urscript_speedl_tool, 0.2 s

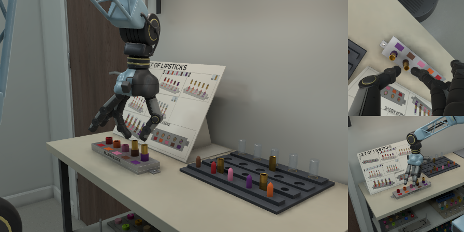R -106 238 907, -7 100 2, -96 -7 26, 23, tips 0 -25 175, 30 114 165, 0 22 178, -30 116 164. Camera 327, 0 21 98, 100 0 0

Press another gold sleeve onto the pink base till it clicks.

speedl(in_tool([0.030, -0.181, -0.102, 0.00, -0.01, 0.04]), a=5)
rq_move(215)
set_thumb([0.000, 0.000, 0.000])
set_index([0.000, 0.018, -0.016])
set_middle([0.000, 0.000, 0.000])
set_ring([0.000, 0.015, -0.016])
